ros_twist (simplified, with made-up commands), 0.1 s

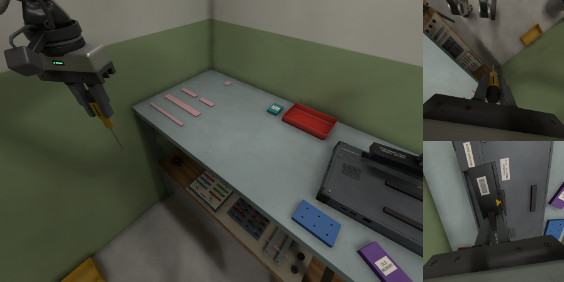R 359 -522 979, 0 0 -100, -83 56 0, 14. L 421 220 1093, 0 0 -100, 15 99 0, 23. Base. Camera 120 -2 1311, 69 -2 -72, -3 -100 0

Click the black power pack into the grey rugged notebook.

right_twist: {linear: {x: 0.077, y: -0.091, z: -0.110}, angular: {x: 0.03, y: -0.03, z: -0.21}}
right_gripper: {position: 0.000}
left_twist: {linear: {x: 0.000, y: 0.000, z: 0.000}, angular: {x: 0.00, y: 0.00, z: 0.00}}
left_gripper: {position: 0.000}
cmd_vel: {linear: {x: 0.000, y: 0.000}, angular: {z: 0.00}}
